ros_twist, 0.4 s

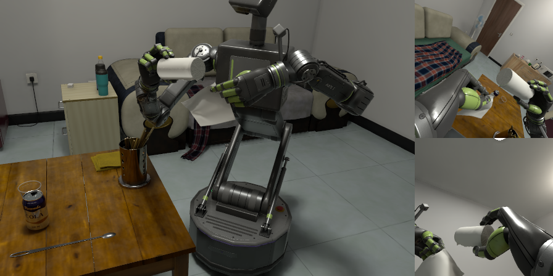R 599 -83 1088, 57 82 8, 12 -17 98, 51, tips 15 10 124, 24 74 125, 7 77 126, -10 43 56, -22 42 51. L 616 60 1053, -10 -91 -39, -99 9 5, 0, tips 15 -39 125, 18 -52 126, 6 -45 63, -10 -43 56, -22 -42 51. Camera 1427 360 1323, -84 -33 -43, -39 92 5

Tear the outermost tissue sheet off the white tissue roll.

right_twist: {linear: {x: 0.010, y: -0.005, z: -0.055}, angular: {x: -0.59, y: 0.09, z: 0.08}}
right_gripper: {position: 0.036}
right_thumb: {thumb_x: 0.000, thumb_y: 0.000, thumb_z: 0.000}
right_index: {index_x: 0.000, index_y: 0.000, index_z: 0.000}
right_middle: {middle_x: 0.000, middle_y: 0.000, middle_z: 0.000}
right_ring: {ring_x: 0.000, ring_y: 0.000, ring_z: 0.000}
right_little: {little_x: 0.000, little_y: 0.000, little_z: 0.000}
left_twist: {linear: {x: -0.009, y: 0.039, z: -0.092}, angular: {x: 0.25, y: -0.08, z: -0.07}}
left_gripper: {position: 0.000}
left_thumb: {thumb_x: 0.000, thumb_y: 0.000, thumb_z: 0.000}
left_index: {index_x: 0.000, index_y: 0.000, index_z: 0.000}
left_middle: {middle_x: 0.000, middle_y: 0.000, middle_z: 0.000}
left_ring: {ring_x: 0.000, ring_y: 0.000, ring_z: 0.000}
left_little: {little_x: 0.000, little_y: 0.000, little_z: 0.000}
